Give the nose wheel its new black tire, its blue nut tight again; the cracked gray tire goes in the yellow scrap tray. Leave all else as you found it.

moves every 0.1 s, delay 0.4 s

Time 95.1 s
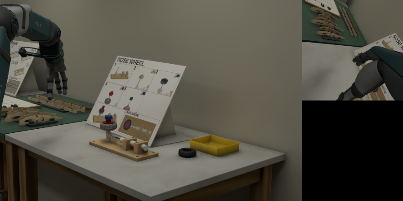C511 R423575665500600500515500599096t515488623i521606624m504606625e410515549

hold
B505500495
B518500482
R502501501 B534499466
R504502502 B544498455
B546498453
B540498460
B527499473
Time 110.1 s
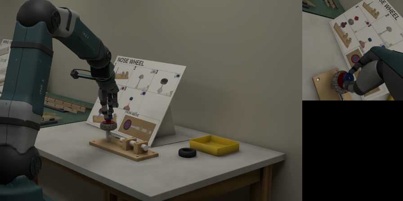C511 R467591661500600500533500595011t513528624i516563626m507545570e434511553

Rt504522496i500481494
hold
Rt498502500i502499500
Rt497499500i503502500
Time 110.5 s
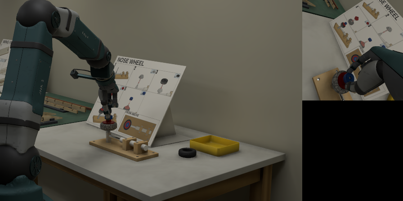C511 R467591661500600500533500594008t506530624i522561625m507545570e434511553

Rt497498500i504503500
Rt500497500i501505500
Rt506494500i494507500
Rt512493500i488507500
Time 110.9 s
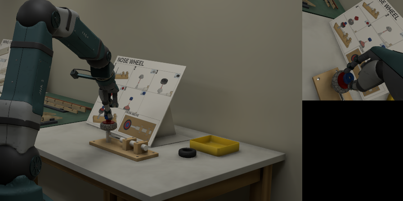C511 R467591661500600500533500594004t501533624i528558626m507545570e434511553

Rt514494500i487505500
Rt510500499i491499499
Rt506509498i497490498
Rt503517496i501483496
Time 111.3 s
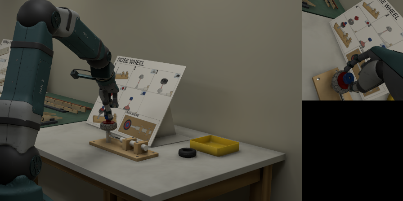C511 R467591661500600500533500594011t503529624i527564626m507545570e434511553

Rt502519495i502481495
Rt498518495i503482494
Rt497518495i503482494
Rt497519495i504481494
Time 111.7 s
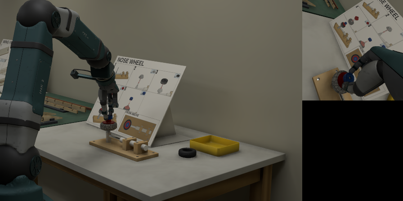C511 R467591661500600500533500595012t515528624i516564625m507545570e434511553

Rt498520495
Rt499521495i504481493
Rt500522495
Ri501481494
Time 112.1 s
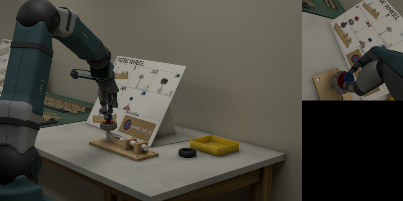C511 R467591661500600500533500595010t512529624i517563625m507545570e434511553

Rt504522496i498481494
hold
Rt497501500i503501500
Rt496498500i504504500
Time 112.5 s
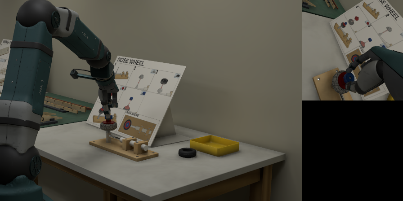C511 R467591661500600500533500595006t505532624i525559625m507545570e434511553

Rt498497500i502505500
Rt503494500i497507500
Rt510492500i490507500
Rt515493500i487506500
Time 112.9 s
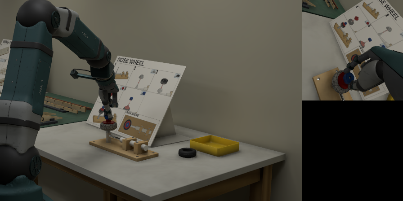C511 R467591661500600500533500594004t500533624i530558625m507545570e434511553

Rt512497500i489502500
Rt507506499i495494499
Rt503515497i499485497
Rt502520495i502481495
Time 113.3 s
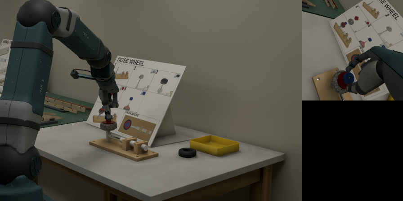C511 R467591661500600500533500594014t506527624i524566626m507545570e434511553

Rt498518495i503481494
Rt498518495
Rt498519495i504481494
Rt498520495
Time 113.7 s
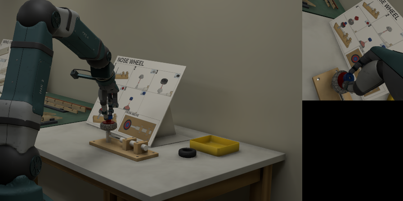C511 R467591661500600500533500595011t515528624i515564625m507545570e434511553

Rt499521495i504481493
Rt500521495i502481493
Rt502522495i501481493
Ri498481494
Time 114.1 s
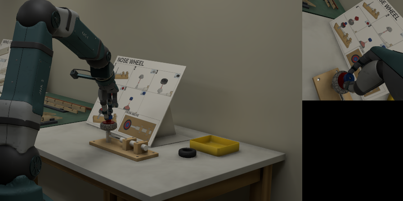C511 R467591661500600500533500595010t511529624i519562626m507545570e434511553

Rt505521496
Rt497502500i502500500
Rt495500500i504502500
Rt496499500i504503500
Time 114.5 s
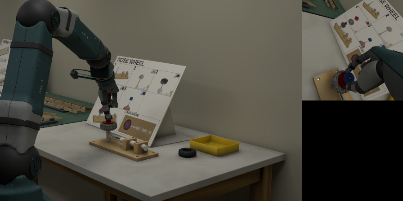C511 R467591661500600500533500594005t505532624i526558625m507545570e434511553

Rt501497500i500505500
Rt508494500i493507500
Rt513493500i487507500
Rt513494500i487505500
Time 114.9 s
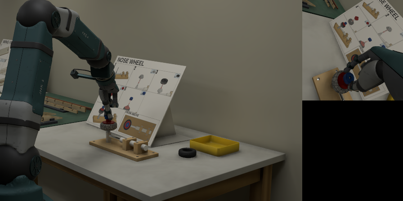C511 R467591661500600500533500594005t500532624i530559626m507545570e434511553

Rt509501499i492498499
Rt505511497i498488497
Rt503519495i502481495
Rt498519496i503481495
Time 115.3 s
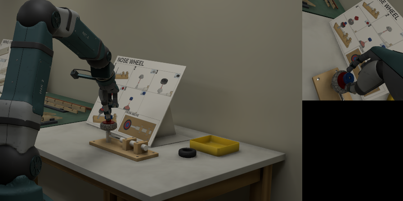C511 R467591661500600500533500594015t509526625i521567626m507545570e434511553

hold
Rt498519495i503482494
Rt499520494
Ri503481493
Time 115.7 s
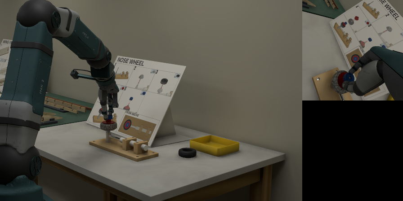C511 R467591661500600500533500595011t515528624i516563625m507545570e434511553

Rt500521495i504481494
Rt500522495
Rt501522496i500481494
Rt504522496i497482494
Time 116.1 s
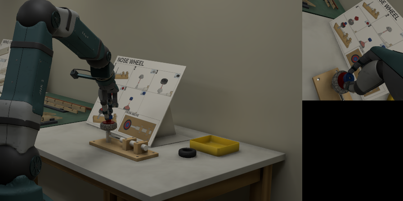C511 R467591661500600500533500595010t511529624i518562626m507545570e434511553

Rt497503500i503498500
Rt496501500i504501500
Rt496499500i505503500
Rt499498499i502504499
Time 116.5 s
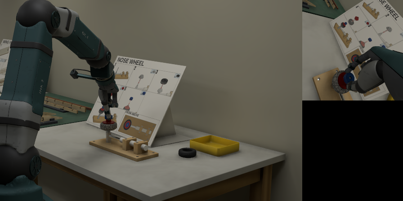C511 R467591661500600500533500595005t504532625i525559626m507545570e434511553

Rt505495500i496506500
Rt511493500i489507500
Rt514494500i486506500
Rt511498499i490501499
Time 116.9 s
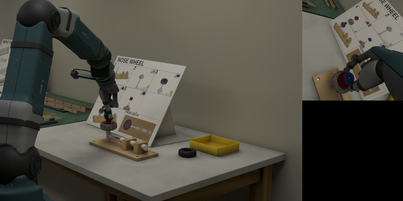C511 R467591661500600500533500594006t499531625i531560626m507545570e434511553

Rt506507498i496492498
Rt503516496i501484496
Rt502519495i502481495
Rt498518496i503482495
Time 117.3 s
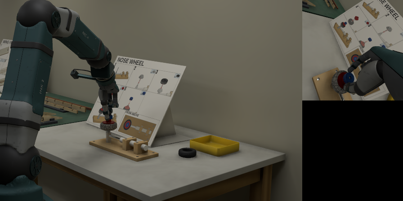C511 R467591661500600500533500594016t512525625i518567626m507545570e434511553

hold
Rt498519495i504482494
Rt499520495i503481494
Rt500521495
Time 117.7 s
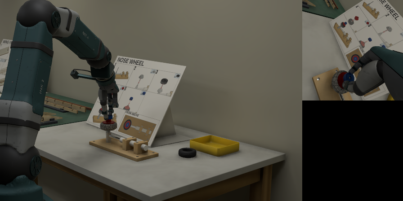C511 R467591661500600500533500595011t514528624i516563625m507545570e434511553

Rt501521495i501481493
Rt503522495i501481493
Rt504522496
Ri498481494
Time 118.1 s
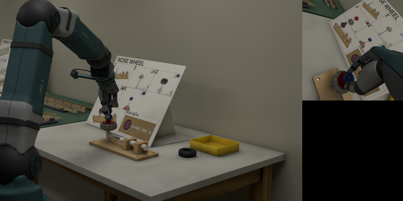C511 R467591661500600500533500594009t508529624i520562626m507545570e434511553

Rt497502500i503500500
Rt496499500i505503500
Rt497498500i503505500
Rt502496500i498506500
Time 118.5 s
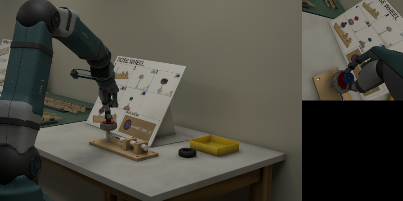C511 R467591660500600500533500594004t503532625i526558625m507545570e434511553

Rt509493500i491507500
Rt514493500i487507500
Rt513496499i489503500
Rt508503499i494496499
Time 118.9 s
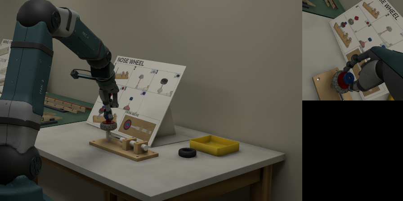C511 R467591661500600500533500594007t500531625i530561625m507545570e434511553

Rt504513497i499487497
Rt502519496i501481496
Rt498518495i502482495
Ri503482494
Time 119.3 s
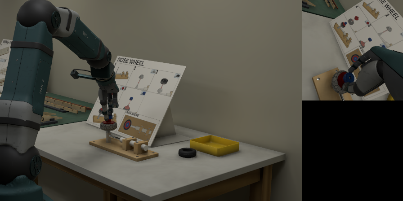C511 R467591661500600500533500594016t514525624i517567625m507545570e434511553

Rt498518495
Rt499519495i504482494
Rt499520495i503481493
Rt500521495i502481493
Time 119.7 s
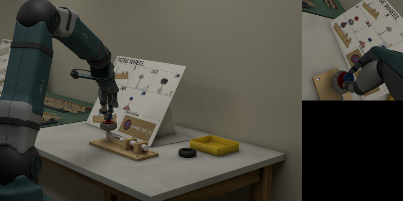C511 R467591661500600500533500595011t513529624i516563626m507545570e434511553

Rt502522496i501481494
Ri500481494
Rt505522496
Rt497503500i502499500
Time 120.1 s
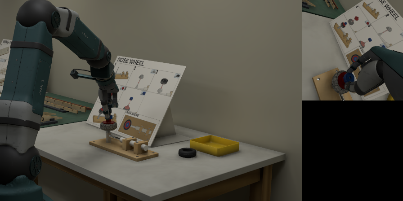C511 R467591661500600500533500594009t508530624i522561625m507545570e434511553

Rt496500500i503503500
Rt497498500i504504500
Rt500497500i501505500
Rt507494500i495507500
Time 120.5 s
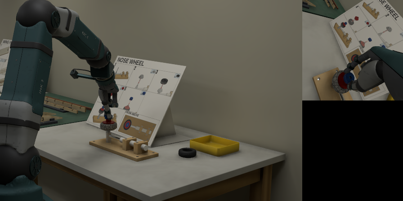C511 R467591660500600500533500594003t502533624i527556625m507545570e434511553

Rt512493500i488507500
Rt514494500i487505500
Rt510500499i491499499
Rt506509498i497490498
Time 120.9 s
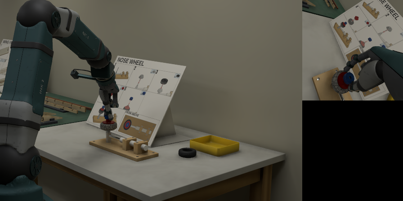C511 R467591661500600500533500594008t500531625i530562625m507545570e434511553

Rt503518496i501482496
Rt502519495i502482495
Rt498518495i503482494
Rt497518495i503482494
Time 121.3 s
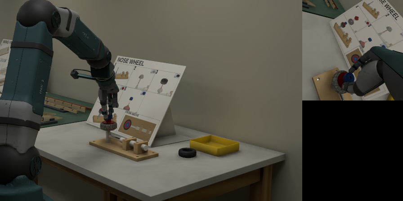C511 R467591661500600500533500594013t515527624i516564625m507545570e434511553

Rt497519495i503481494
Rt499520495i503481494
Rt500521495i504481494
Rt501522495
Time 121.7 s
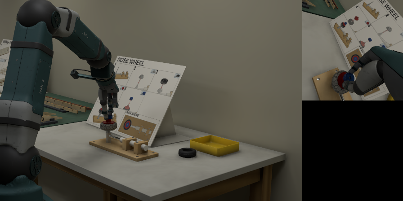C511 R467591661500600500533500595011t514529624i516563625m507545570e434511553

Ri500481493
Rt505522496
Ri496482494
Rt497501500i504500500
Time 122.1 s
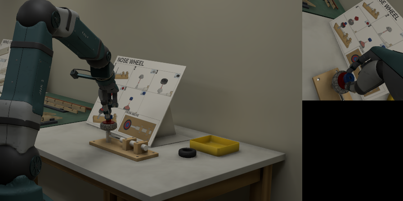C511 R467591661500600500533500594008t507530624i523561626m507545570e434511553

Rt496499500i506502500
Rt498498500i504504500
Rt503495500i497506500
Rt510493500i490507500
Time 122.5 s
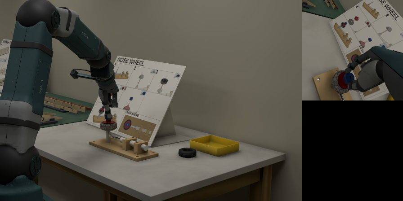C511 R467591661500600500533500594004t502533625i526558626m507545570e434511553

Rt514493500i487506500
Rt512497500i489502500
Rt507505499i495494499
Rt503515497i499485497
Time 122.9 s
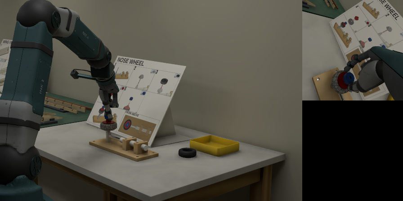C511 R467591661500600500533500594012t504528625i526564626m507545570e434511553

Rt502520495i502481495
Rt498518495i503481494
Rt497518495
Rt497519495
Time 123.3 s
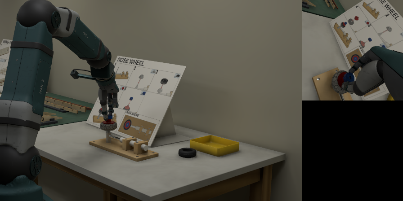C511 R467591661500600500533500595013t515527624i516564625m507545570e434511553

Ri503481493
Rt499521494i504481493
Rt499521495
Rt501522495i501481493
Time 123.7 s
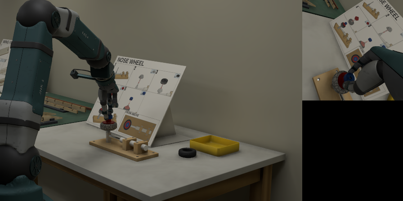C511 R467591661500600500533500595011t513529624i517563626m507545570e434511553

Rt503522496i499481494
R501500500
Rt496503500i503499500
Rt495499500i503503500
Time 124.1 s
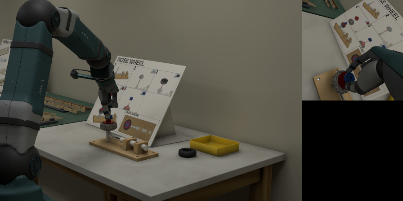C511 R467591661500600500533500595008t507530624i523560625m507545570e434511553

Rt497498500i503504500
Rt501496500i499505500
Rt508493500i493507500
Rt513493500i488507500
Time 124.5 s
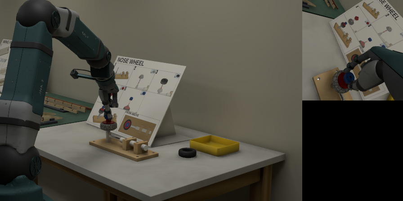C511 R467591661500600500533500594004t500533625i529558625m507545570e434511553

Rt514494500i488505500
Rt509501499i492498499
Rt504511497i497488497
Rt502519496i501481496
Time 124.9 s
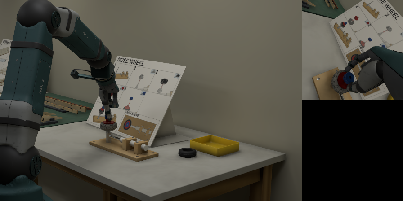C511 R467591661500600500533500594014t507527625i523566626m507545570e434511553

Rt498519495i503481495
hold
Rt498518495i504481494
Rt498519495
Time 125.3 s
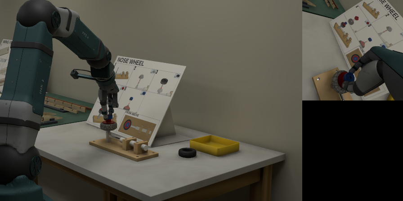C511 R467591661500600500533500595012t515528624i515564625m507545570e434511553

Rt498520495i503481493
Rt499521495i502481493
Rt501522495
Ri500481494
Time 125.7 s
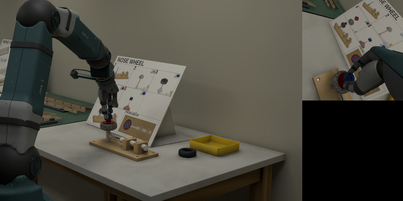C511 R467591661500600500533500595010t512529624i518563626m507545570e434511553

Rt504522496i498481494
Rt496504500i503497500
Rt495501500i504501500
Rt495499499i505502499
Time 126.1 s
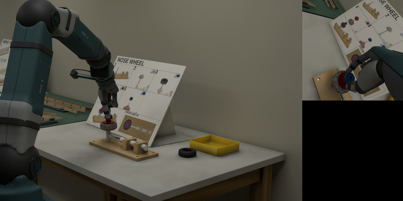C511 R467591661500600500533500595006t506531624i524560626m507545570e434511553

Rt499498499i502503499
Rt505494500i496506500
Rt511493500i489507500
Rt514494500i486506500
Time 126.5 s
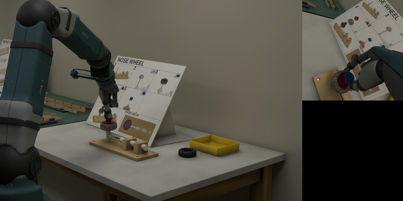C511 R467591661500600500533500594005t500532625i530559626m507545570e434511553

Rt511498500i490501500
Rt506507499i496492499
Rt503516496i500484496
Rt502520495i502481495
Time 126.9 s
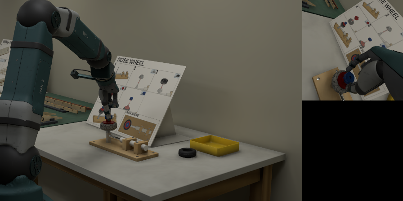C511 R467591661500600500533500594014t507527624i523566625m507545570e434511553

Rt498518495i503481494
Rt498518495
Rt498519495i504481494
hold
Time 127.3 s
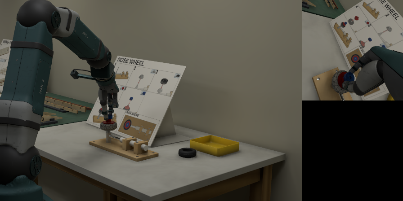C511 R467591661500600500533500595011t515528624i515563625m507545570e434511553

Rt500521495i504481493
Rt501521495i503481493
Rt501522495i501480493
Rt503522496
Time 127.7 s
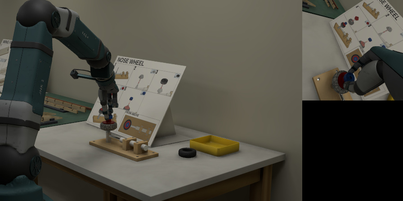C511 R467591661500600500533500595010t511529624i518563626m507545570e434511553

Ri496482494
Rt497502500i504500500
Rt496499500i506502500
Rt497498500i504503500
